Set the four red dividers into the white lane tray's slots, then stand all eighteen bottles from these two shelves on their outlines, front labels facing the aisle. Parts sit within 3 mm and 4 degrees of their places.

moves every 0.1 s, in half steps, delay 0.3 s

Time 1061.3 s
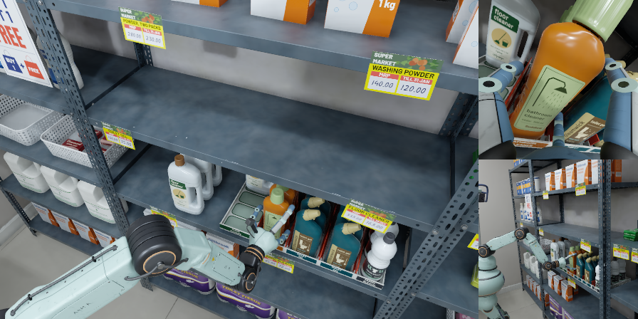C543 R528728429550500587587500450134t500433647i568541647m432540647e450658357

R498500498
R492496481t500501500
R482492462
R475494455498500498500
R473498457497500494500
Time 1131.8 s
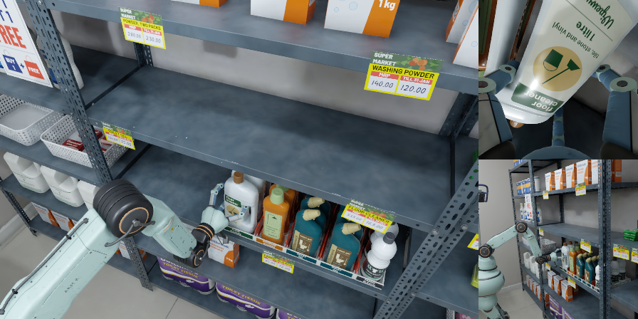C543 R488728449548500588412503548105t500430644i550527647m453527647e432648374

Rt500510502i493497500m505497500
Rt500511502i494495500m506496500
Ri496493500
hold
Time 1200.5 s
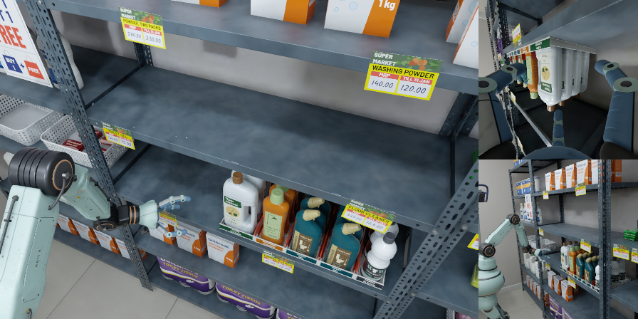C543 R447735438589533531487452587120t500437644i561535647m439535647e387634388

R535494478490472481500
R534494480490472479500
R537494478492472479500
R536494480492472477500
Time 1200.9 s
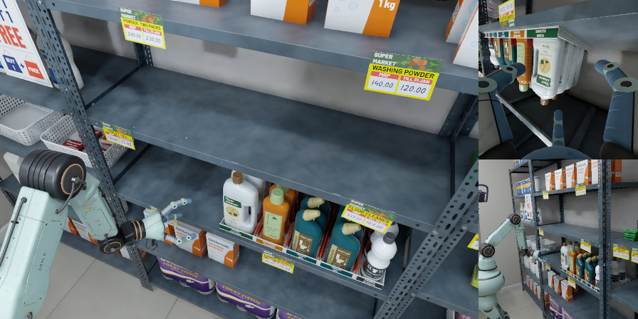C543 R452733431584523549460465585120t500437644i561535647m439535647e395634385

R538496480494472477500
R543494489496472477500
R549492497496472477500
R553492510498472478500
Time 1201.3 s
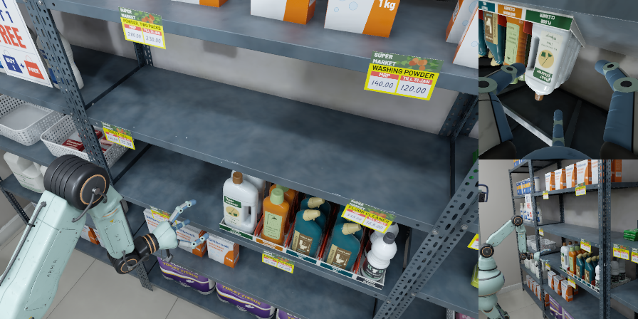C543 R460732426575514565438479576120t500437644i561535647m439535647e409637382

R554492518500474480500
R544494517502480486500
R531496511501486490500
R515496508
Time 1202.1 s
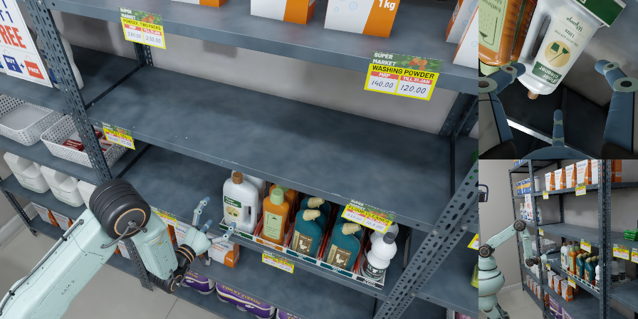C543 R477729429553499585415500553120t500437644i561535647m439535647e432644370

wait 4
R511500513
R523500527
R530502536
R532502538
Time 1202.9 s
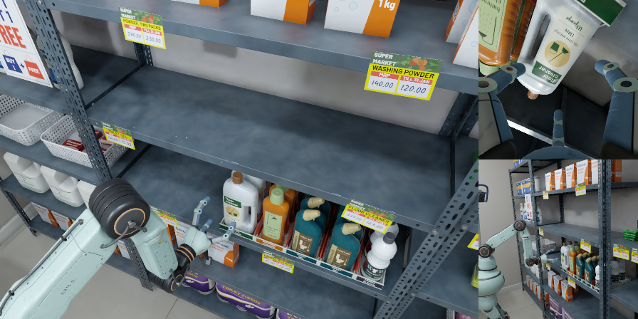C543 R477728429553499585415500553120t500437644i561535647m439535647e432644370

R530500536
R525498533
R519500528
R513500526
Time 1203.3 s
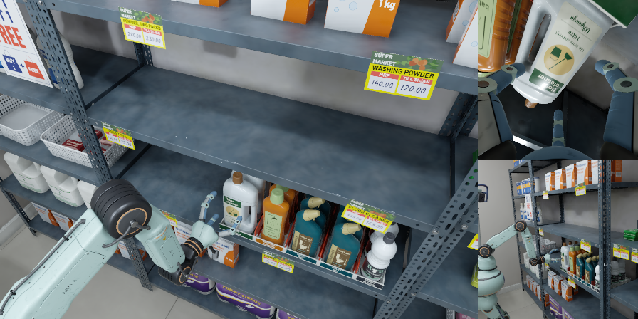C543 R483729436553499585415500553120t500437644i561535647m439535647e432646371

R511498525
R511500525
R512500523
R510500519
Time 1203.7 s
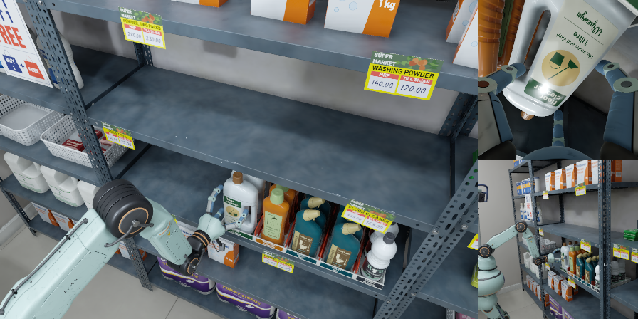C543 R487729442553499585415500553121t500437644i561536647m439535647e432648373

R505500513
R502500504
hold
hold
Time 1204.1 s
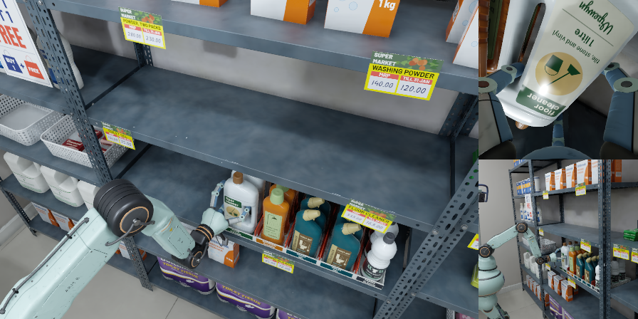C543 R490728448553499585415500553121t500436644i561536647m439535647e431649375

Rt500503502i497498500m504497501
Rt500508501i494497501m506497501
Ri494497501m506497501
Ri495496501m506497501
Ri496495501m505496501
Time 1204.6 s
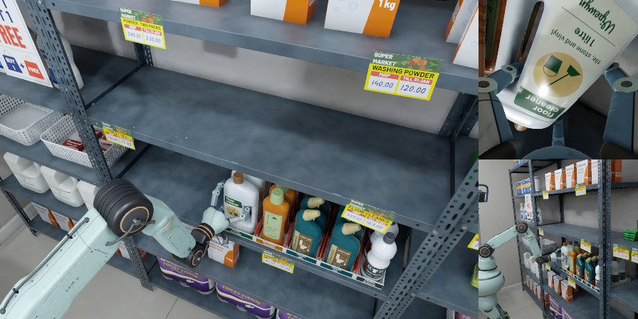C543 R490728448553499585415500553119t500436645i560535647m440534647e431649375

hold
Rm503496501
Rm502497500
Ri498496500m501497500
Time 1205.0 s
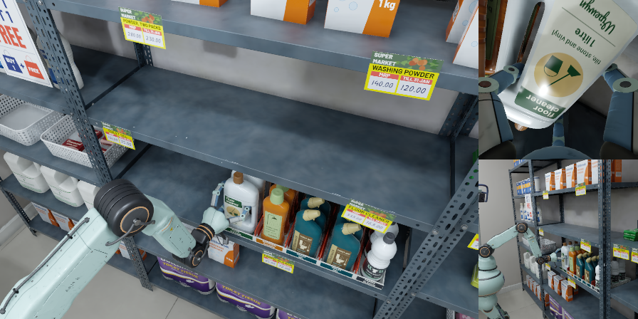C543 R490728448553499585415500553114t500438645i558535647m444534647e431649375

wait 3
R500498500
hold
hold
Rt500512501i493495500m507495500
Rt500519501i487492502m513491501
hold
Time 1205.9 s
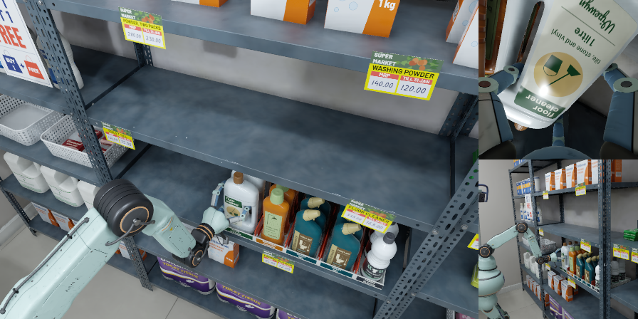C543 R490728448553499585415500553114t500437645i558534647m444533647e431649375

Ri491491501m510491501
Ri495491501m507491501
Ri497492501m505491501
Ri499492501m504491501
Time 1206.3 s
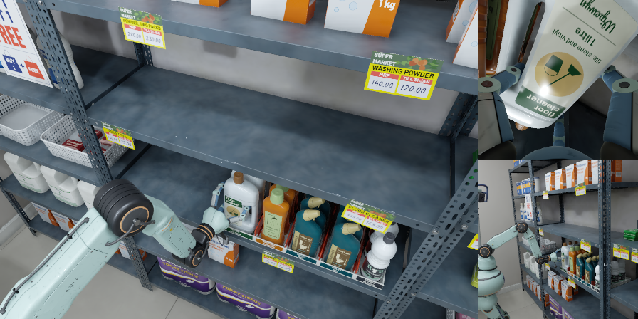C543 R490728448553499585415499553109t500439646i554535647m447534647e431649375

hold
hold
Rt500520500i489490501m510490501
Rm511490501
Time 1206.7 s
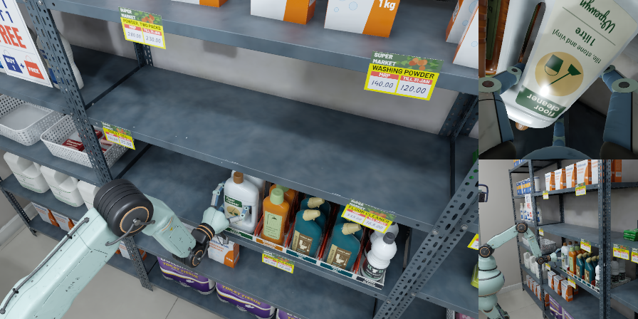C543 R490728448553499585415499553109t500439646i554534648m447534648e431649375

hold
Ri491490501m510489501
Rm509489501
hold
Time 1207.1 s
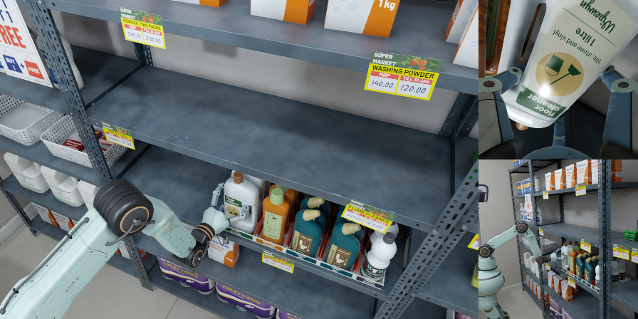C543 R490728448553499585415499553108t500440647i553534648m448534648e431649375

hold
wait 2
R498498502
R498494500
R498490500
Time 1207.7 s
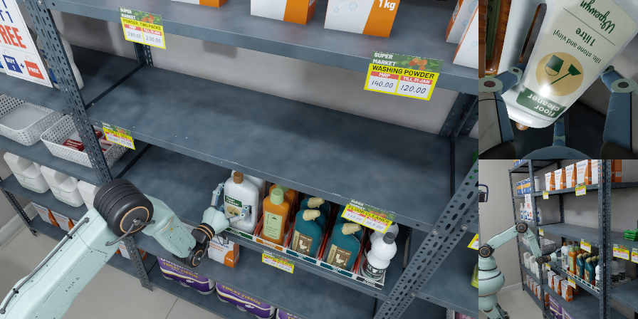C543 R490728448553499585415499553107t500440647i553534648m448534648e431649375

R498488500
R498486498
R498484498
hold
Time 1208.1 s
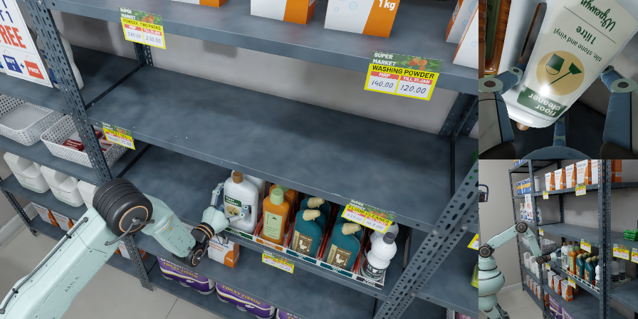C543 R490728448553500585415499553106t500441647i553534648m450535648e431648374

hold
hold
hold
hold
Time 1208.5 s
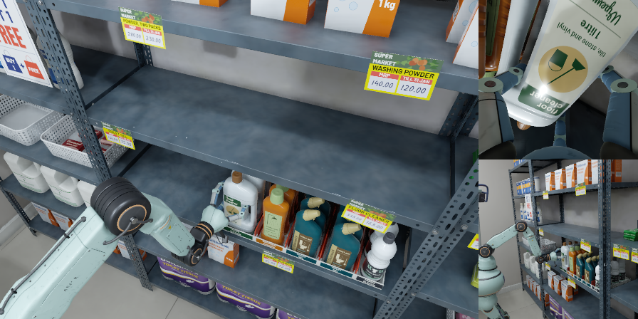C543 R490726448553500585415499553104t500441647i553534648m453534648e430647374

R498494496
R497492494
R497490494
R497488494
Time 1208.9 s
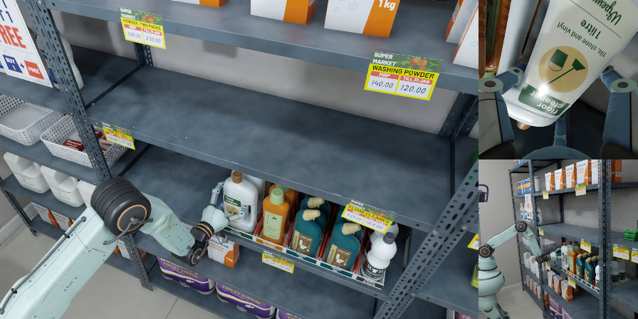C543 R490726448553499585415499553104t500441647i553534648m453534648e430647374

R497488494
hold
hold
R500494500498500496500
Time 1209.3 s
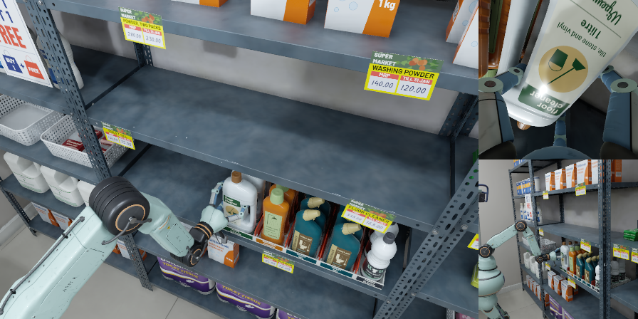C543 R489725447553500585415499553104t500441647i553534648m454534648e430646373

hold
R498496500500500498500
R496494500
R485482504
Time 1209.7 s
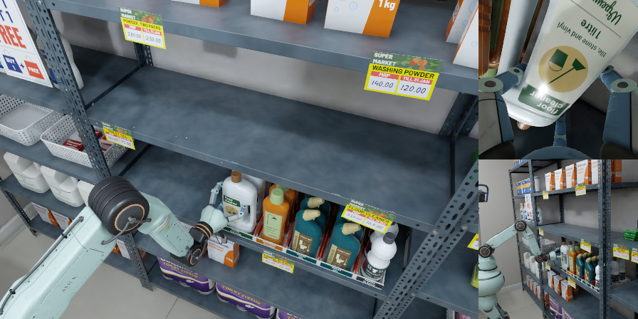C543 R489724447553499585415500553104t500441647i553534648m454534648e430645373

R471470509
R454468517
R443472524
R436482531498500500500
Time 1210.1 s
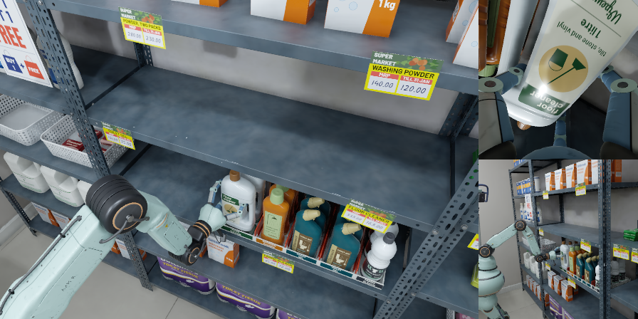C543 R487722448553499585415500553104t500441647i553534648m454534648e429644373

R436490537
R441496544500500500500
R448498551
R458500556
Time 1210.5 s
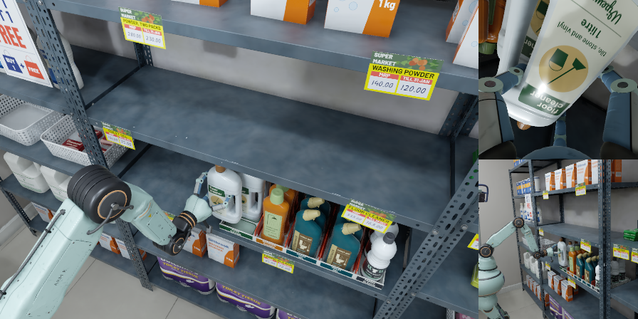C543 R475718454553500585415499553104t500441647i553534648m454534648e420639376

R465502565500498498500
R471504579500496498500
R476506594498496498500
R481506601498496498500
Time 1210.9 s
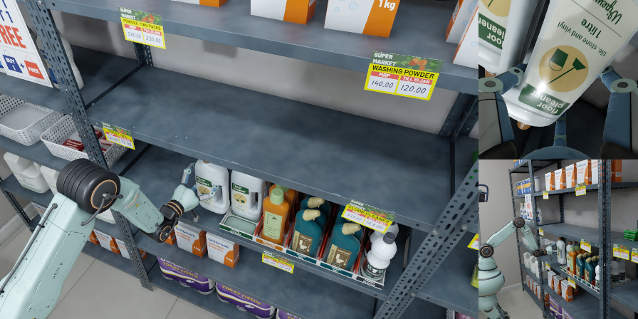C543 R464719466553500585415499553103t500441647i553534648m454534648e412639382

R483506603500494500500
R485504601
R488504593498496498500
R490508569
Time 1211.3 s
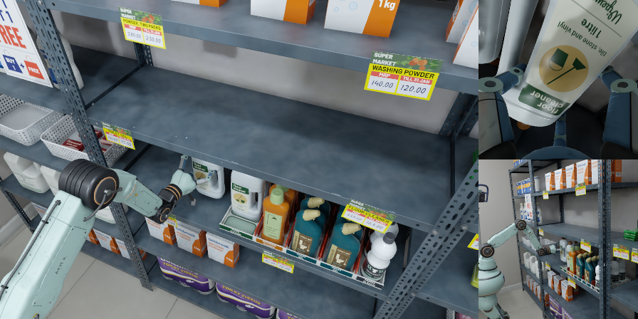C543 R460721487550500586414499550103t500441647i553534648m454534648e408647390

R493512544500498498500
R498514520500498498500
R500516504
R500508496
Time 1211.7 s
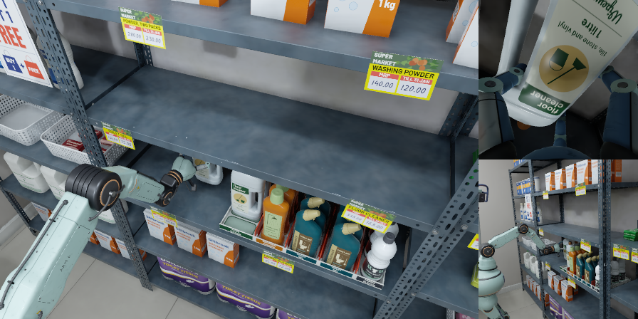C543 R457724505548500588412499548103t500441647i553534648m454534648e405657397

hold
hold
R500496498
hold
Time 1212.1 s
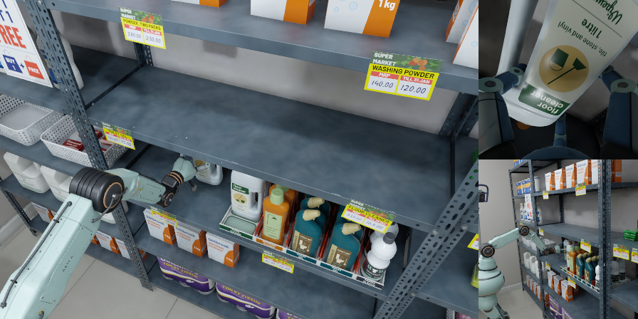C543 R457727507548500588412499548103t500441647i552534648m454534648e405662399

hold
hold
hold
hold
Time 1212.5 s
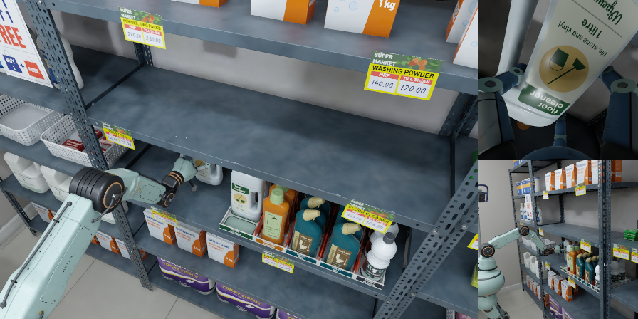C543 R457727507548500588412499548103t500441647i552534648m454534648e405662399

R500494498
hold
hold
R498496498t500511500i495494501m502493500
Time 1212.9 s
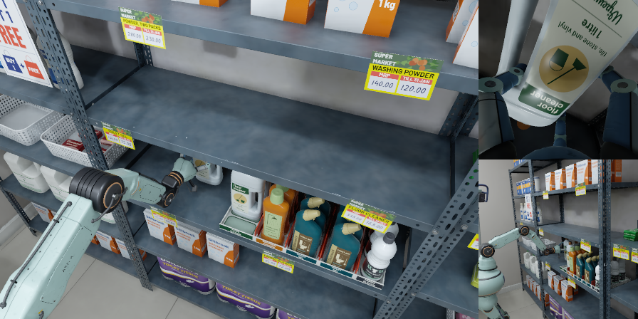C543 R457727507548500588412499548103t500441647i552534648m454534648e405662399

R498498498
R500500498
hold
hold
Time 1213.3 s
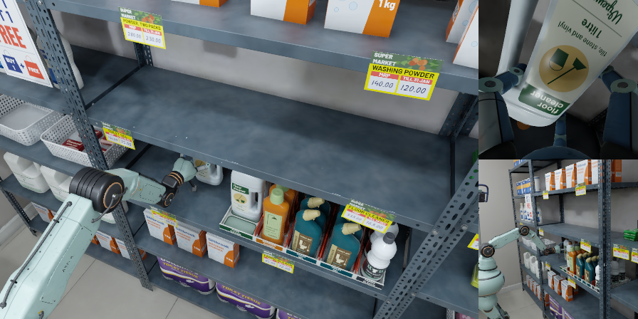C543 R457727507548500588412499548104t500441647i553535648m454535648e405662399

R498500500t500507500i497496500m501496500
hold
hold
hold
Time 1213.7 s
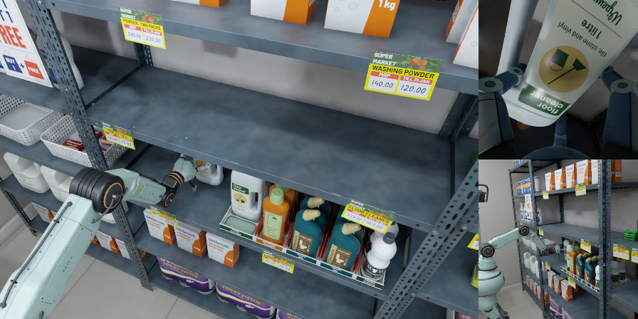C543 R457727507548500588412499548104t500440647i552535648m454535648e406662399

R498502498
Rt500505500i498498500m501498500
Ri499498500
hold
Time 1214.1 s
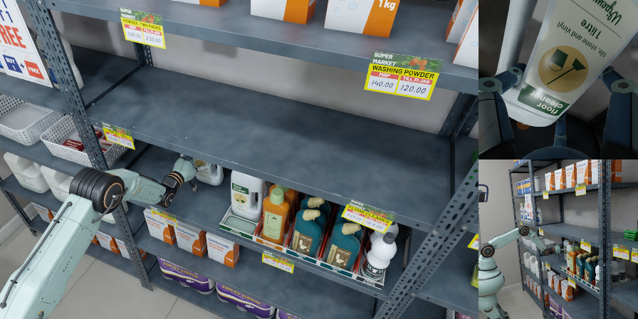C543 R457727507548500588412499548105t500440647i552535648m454535648e406662399

hold
Rt500501500i502501500m498501500
Rt500501500
Rt500501500
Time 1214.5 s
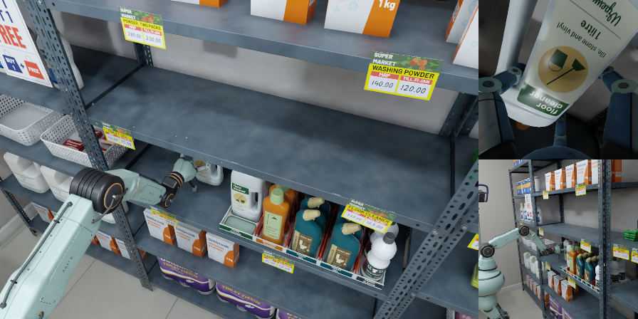C543 R457727506548500588412500548106t500439646i552535647m453535648e406662399

R498502500500500502500t500501500i502501500m498501500
Rm498501500
R500502502m498501500
Ri501501500m498501500
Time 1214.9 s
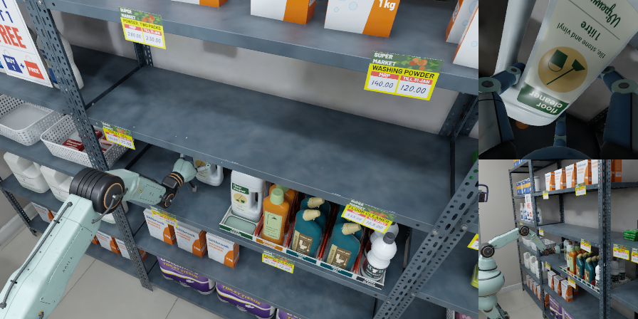C543 R457728506548500588412500548109t500437646i553536648m452536648e406662399

Ri501501500m498501500
Ri501501500m498501500
Ri501501500m498501500
Rt500501500i502501500
Rm498501500
hold
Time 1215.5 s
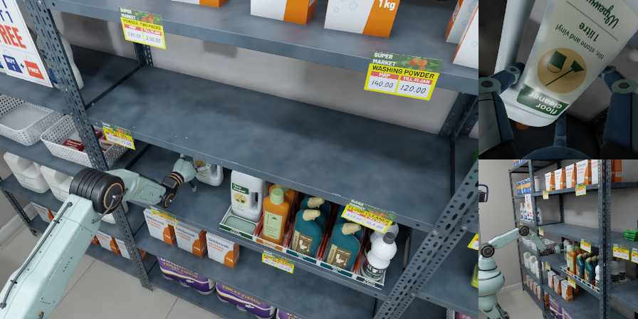C543 R457728506548500588412499548114t500437646i556538648m448538648e406663399

Ri502501500m498501500
hold
Rt500501500m498501500
Ri502501500
Rt500501500
Rt500501500m498501500
Rt500501500
R500502502t500501500
R500506502t500501500m498501500
R498506500t500501500
R498504500t500501500
Rt500501500
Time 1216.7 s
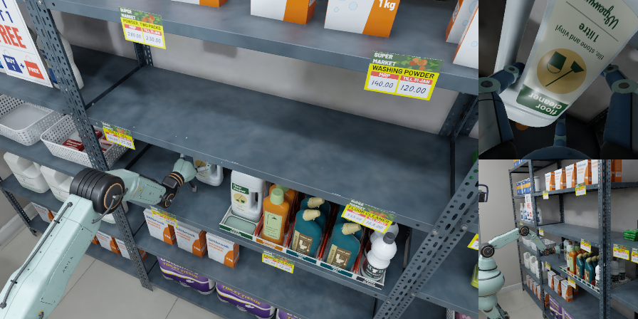C543 R457728507548500588412499548120t500437646i559540648m444541648e406663399

Rt500501500
R500500500t500501500
Rt500501500
Rt500501500
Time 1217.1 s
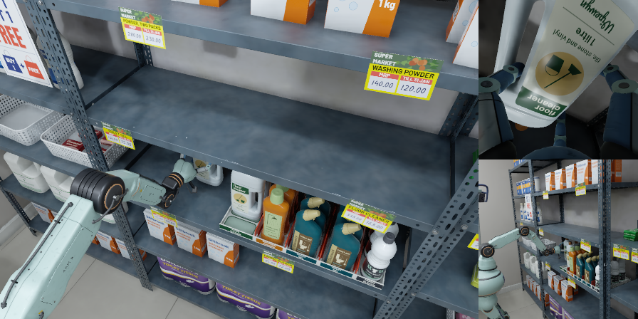C543 R457729507548500588412499548122t500436646i559540648m442541648e406663399

Rt500501500
R502500500t500500501
R502500498t500500501
R500500496t500501500
R497500492t500500499i501499500m499499500
R495500489
R497498492i502499500m498499500
R498498496
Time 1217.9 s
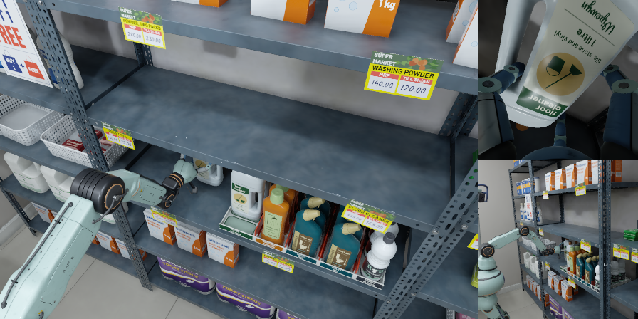C543 R457729506548500588412499548122t500437647i559540648m442541648e406663399

Ri502499499m498499499
hold
hold
Ri502499499m498499499
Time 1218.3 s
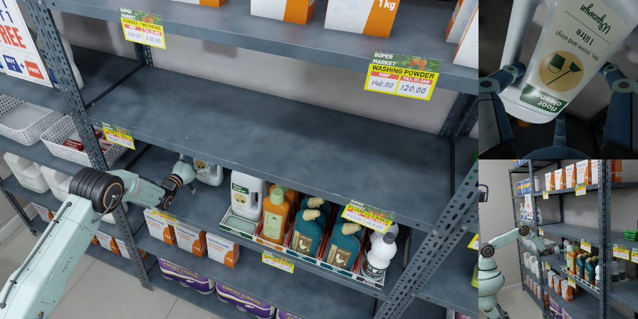C543 R457729504548500588412499548122t500436646i561539648m440540648e406662399

hold
R498500498i501498500
R497500492i500499500m499499499
R495500487
R494500485m499499500
R493500487m499499500
